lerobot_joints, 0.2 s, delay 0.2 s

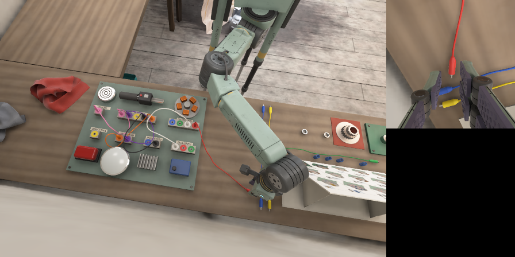R joints 31 107 -89 66 -76 93 150, 867 42 85, 8 4 -100, -91 41 -6, 23. Torso joints 566. Base. Camera 932 -192 772, -35 -1 -94, -12 99 4
{"j1.pos": 31.0, "j2.pos": 107.0, "j3.pos": -88.8, "j4.pos": 65.7, "j5.pos": -76.0, "j6.pos": 93.0, "j7.pos": 149.9, "grip.pos": 19, "t1.pos": 566.4, "forward.pos": 0.0, "left.pos": 0.0, "turn_left.pos": 0.0}

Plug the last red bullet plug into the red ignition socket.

{"j1.pos": 29.0, "j2.pos": 104.3, "j3.pos": -91.3, "j4.pos": 62.8, "j5.pos": -75.8, "j6.pos": 93.6, "j7.pos": 151.8, "grip.pos": 19, "t1.pos": 566.5, "forward.pos": 0.1, "left.pos": -0.1, "turn_left.pos": 0.0}
